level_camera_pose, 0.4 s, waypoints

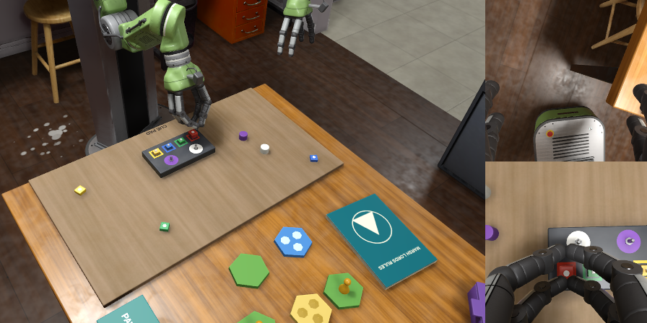R -66 744 858, 26 90 -34, -79 0 -62, 0, tips 18 -7 146, 18 6 146, -18 7 146, -18 -6 146. L 222 733 1236, 8 97 -23, -54 -15 -83, 126, tips 18 74 147, 18 -74 147, -18 -74 147, -18 74 147. Camera 832, 5 71 70, 100 -7 0
R484686465526590466421500438000t500500500i500500500m500500500r500500500 L555683559508597477446485417126t500500500i500500500m500500500r500500500

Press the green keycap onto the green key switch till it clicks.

R481685449521590462412500452016t500491501i500510501m500509501r500490501 L556683559508597476446485417126
